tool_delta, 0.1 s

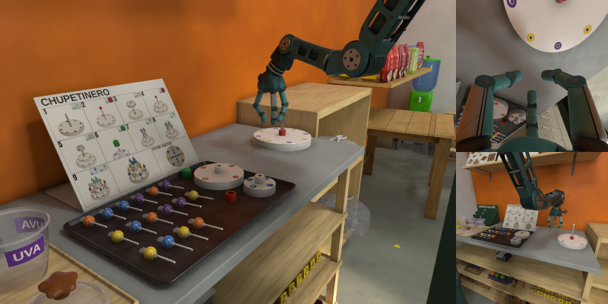R 148 289 1175, 4 100 -6, 87 -7 -49, 39, tips 0 -28 152, 24 14 152, -24 14 152. Base. Camera 1237, 0 33 94, 100 1 0

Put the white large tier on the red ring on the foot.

R446493502498499479501t500500500i500500500m500500500 B500500500
